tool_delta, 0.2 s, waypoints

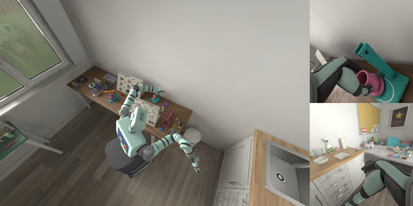R 369 988 116, 74 66 -12, -17 2 -99, 81, tips 13 -10 103, 18 89 104, 3 90 105. L 28 1235 1027, 0 100 0, 46 0 -89, 38, tips 15 -13 105, 18 -63 105, 3 -64 105. Base. Camera 1370, 1 82 58, 100 -2 0

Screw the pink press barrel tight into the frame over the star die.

R500500500t500500500 L499500500500500550486t498495500i500503500m501501500
